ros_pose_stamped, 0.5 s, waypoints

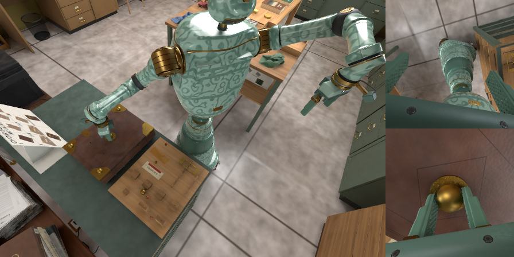R 10 -572 100, 0 0 -100, -99 12 0, 35. L 445 194 507, 0 0 -100, 0 -100 0, 110. Base. Camera 638 -447 1008, -46 29 -84, 41 91 8
right_pose: {position: {x: 0.0100, y: -0.5716, z: 0.1002}, orientation: {x: -0.664, y: 0.748, z: 0.000, w: 0.001}}
right_gripper: {position: 0.0349}
left_pose: {position: {x: 0.4445, y: 0.1940, z: 0.5074}, orientation: {x: 1.000, y: 0.000, z: 0.002, w: 0.002}}
left_gripper: {position: 0.1100}
base: {forward: 0.0000, left: 0.0000, turn_left: 0.000}

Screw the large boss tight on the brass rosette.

right_pose: {position: {x: 0.0103, y: -0.5717, z: 0.1000}, orientation: {x: -0.215, y: 0.977, z: 0.000, w: 0.001}}
right_gripper: {position: 0.0000}
left_pose: {position: {x: 0.4443, y: 0.1941, z: 0.5076}, orientation: {x: 1.000, y: 0.000, z: 0.003, w: 0.002}}
